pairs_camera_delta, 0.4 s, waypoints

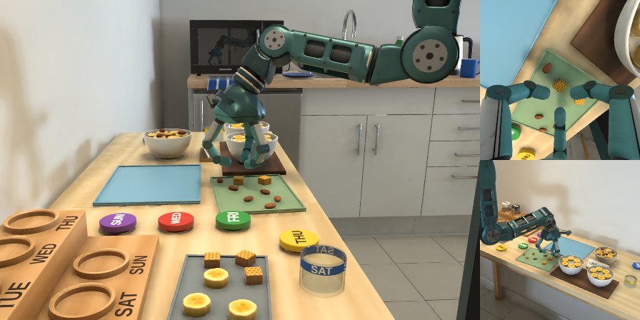R 0 12 891, 0 96 27, 98 -5 17, 34, tips 0 -26 136, 22 13 136, -22 13 136. Base. Camera 1109, 0 -96 -26

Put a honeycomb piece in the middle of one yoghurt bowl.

position x=-1 y=+22 z=+7 rotation rx=+0.0 ry=-0.1 rz=+0.0 grip=+1 thumb thumb_x=+0 thumb_y=+1 thumb_z=+0 index index_x=-1 index_y=-1 index_z=+0 middle middle_x=+1 middle_y=+0 middle_z=+0 | base forward=+0 left=+0 turn_left=+0.0
